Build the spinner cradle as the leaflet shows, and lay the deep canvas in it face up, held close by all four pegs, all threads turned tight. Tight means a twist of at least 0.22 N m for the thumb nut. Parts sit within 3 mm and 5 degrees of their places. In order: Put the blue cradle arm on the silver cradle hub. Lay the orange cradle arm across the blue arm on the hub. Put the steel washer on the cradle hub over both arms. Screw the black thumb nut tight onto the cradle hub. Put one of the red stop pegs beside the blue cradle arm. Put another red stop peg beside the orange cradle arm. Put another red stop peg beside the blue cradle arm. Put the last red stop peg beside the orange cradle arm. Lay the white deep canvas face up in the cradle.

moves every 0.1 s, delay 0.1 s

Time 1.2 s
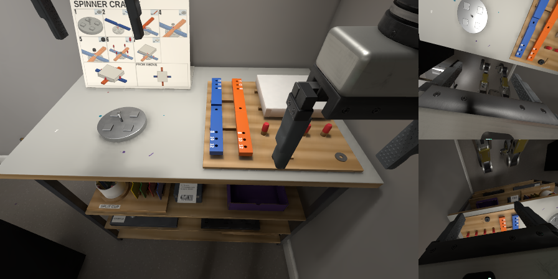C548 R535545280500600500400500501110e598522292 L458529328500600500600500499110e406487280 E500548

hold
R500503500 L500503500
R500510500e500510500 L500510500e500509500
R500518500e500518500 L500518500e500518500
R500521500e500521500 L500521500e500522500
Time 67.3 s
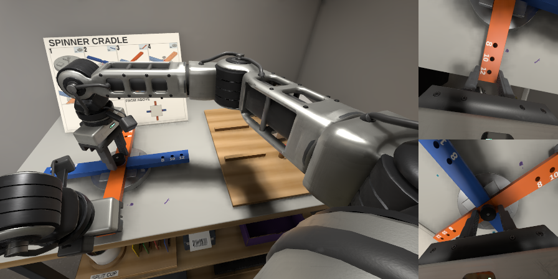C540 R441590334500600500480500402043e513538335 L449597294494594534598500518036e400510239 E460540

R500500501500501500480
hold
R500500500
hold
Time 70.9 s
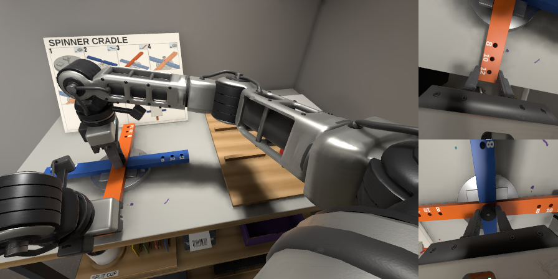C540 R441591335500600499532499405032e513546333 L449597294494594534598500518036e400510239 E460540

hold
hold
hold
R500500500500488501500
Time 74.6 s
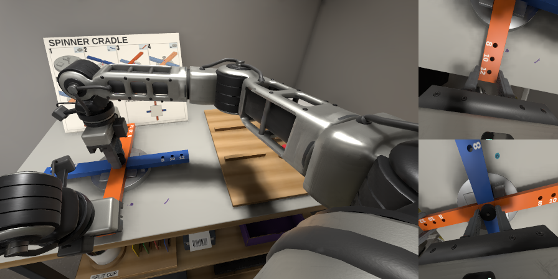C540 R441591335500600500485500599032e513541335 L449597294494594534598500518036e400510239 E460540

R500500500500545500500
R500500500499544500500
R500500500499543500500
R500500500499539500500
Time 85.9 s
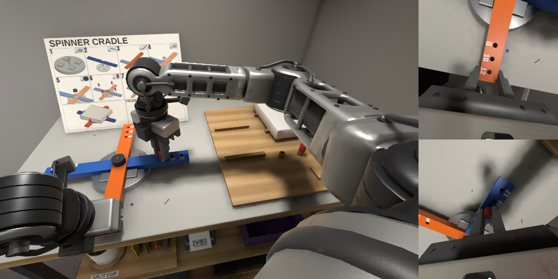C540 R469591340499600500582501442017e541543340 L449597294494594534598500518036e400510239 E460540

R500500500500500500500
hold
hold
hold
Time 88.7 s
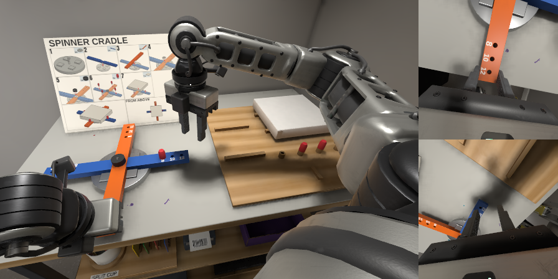C540 R494574342499600500582500442040e561536337 L449597294494594534598500518036e400510239 E460540

R565500505
R564500506
R564501506
R565501506500500499500
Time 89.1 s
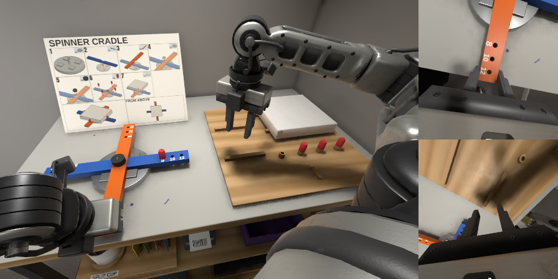C540 R519574343499600500582500442040e587534324 L449597294494594534598500518036e400510239 E460540

R565502506
R563503506e532493455
R558504505
R548504504
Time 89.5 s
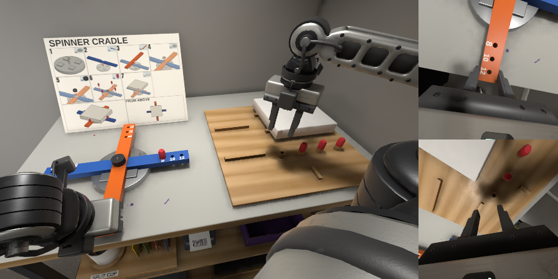C540 R550576346500600500582500442040e605529304 L449597294494594534598500518036e400510239 E460540

R534504503
R520502502
R508501501
hold
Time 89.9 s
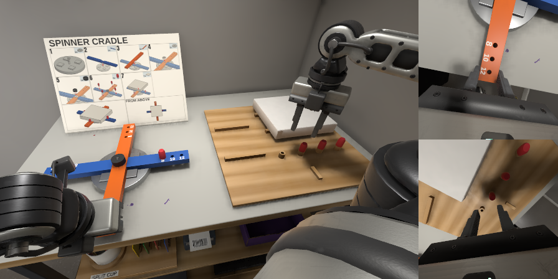C540 R563577347500600500582500442040e610527293 L449597294494594534598500518036e400510239 E460540

R500500500
hold
R502504501
R507514501
R511523501
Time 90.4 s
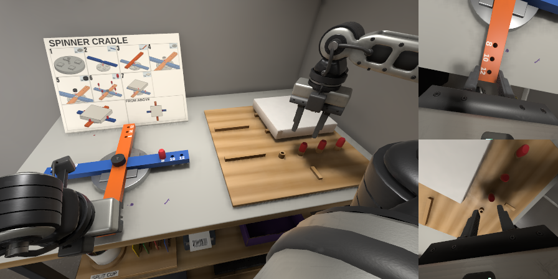C540 R564578347500600500582500442040e610527292 L449597294494594534598500518036e400510239 E460540

R510528501
R506527501
R503523500
R501516500
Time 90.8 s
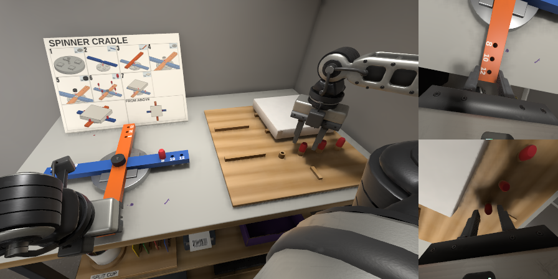C540 R567588347500600500582500442040e611526291 L449597294494594534598500518036e400510239 E460540

R500507500
hold
hold
R500500500500500500460
hold
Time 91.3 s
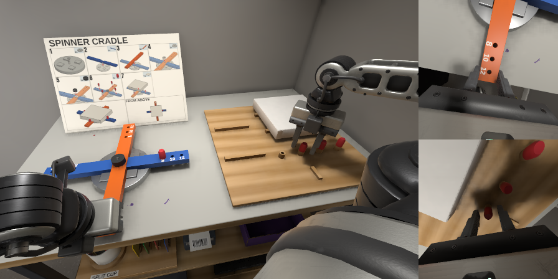C540 R567593347500600500582500442040e610526291 L449597294494594534598500518036e400510239 E460540

hold
hold
R500495500
R500483500e501504498
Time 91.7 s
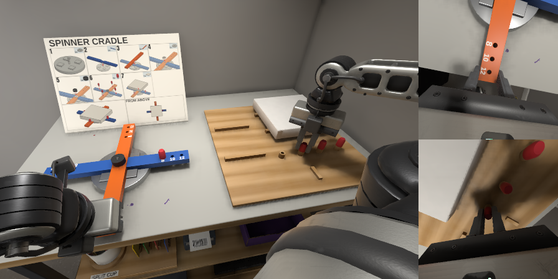C540 R567593347500600500582500442017e610526291 L449597294494594534598500518036e400510239 E460540

R494471500
R479462502
R463465503
R448480504
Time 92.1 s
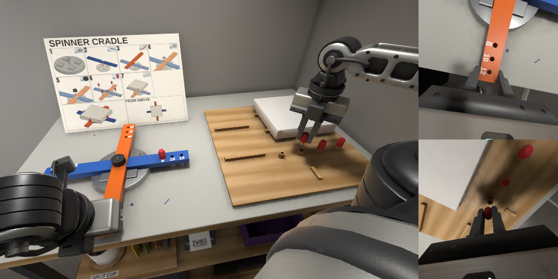C540 R563581348500600500582500442017e610527293 L448597294494594534598500518036e400510239 E460540

R439495505500500500500
R435501505
R435500505
R436500505
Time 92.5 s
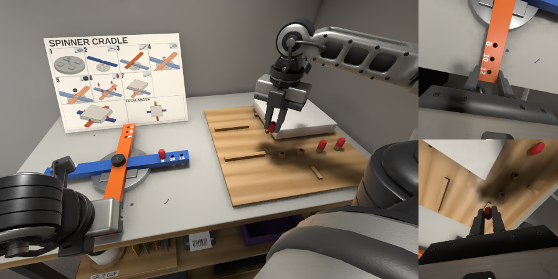C540 R542576350501600500582499442017e599531312 L449597294494594534598500518036e400510239 E460540

R436501506
R436500506e448507536
R436500505
R436500505
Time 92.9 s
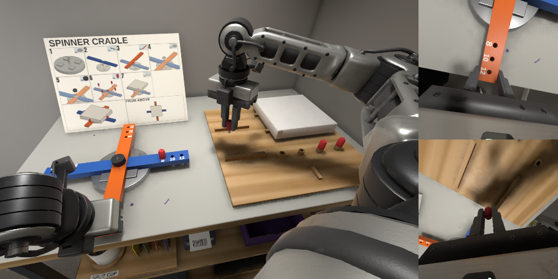C540 R511576352501600499582499442017e578535330 L449597294494594534598500518036e400510239 E460540

R435500505
R436500505
R436501505
R436501505
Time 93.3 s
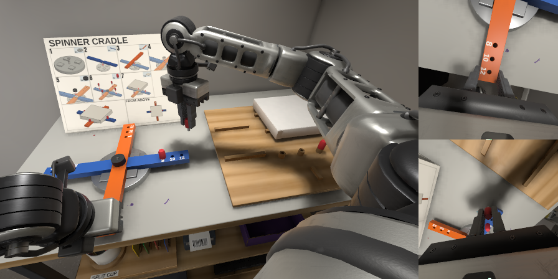C540 R483576355501600499582499442017e551537339 L449597294494594534598500518036e400510239 E460540

R435501505
R436503506
R439508506
R446516505
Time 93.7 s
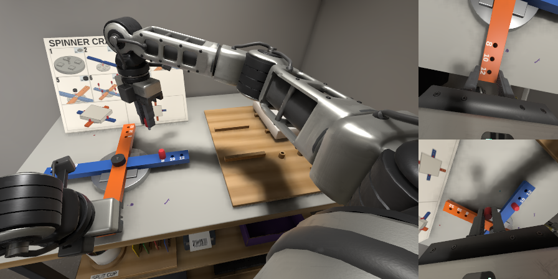C540 R455577357501600499581499442017e522535338 L449597294494594534598500518036e400510239 E460540

R457520505
R472518504
R485512503
R495506502
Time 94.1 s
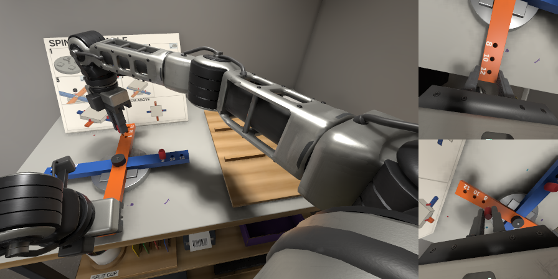C540 R436584358501600500582499442017e501535329 L449597294494594534598500518036e400510239 E460540

R499502501
hold
hold
R501501501
R502501503
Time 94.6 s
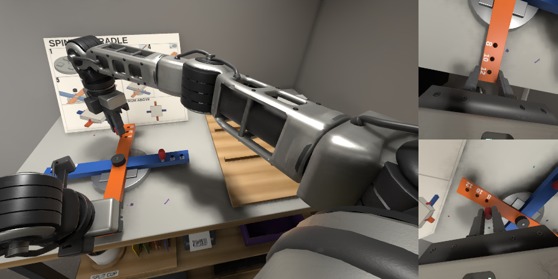C540 R434585359500600500582500442017e499536327 L449597294494594534598500518036e400510239 E460540

R503501505
R503501505
R503502504
R503502505
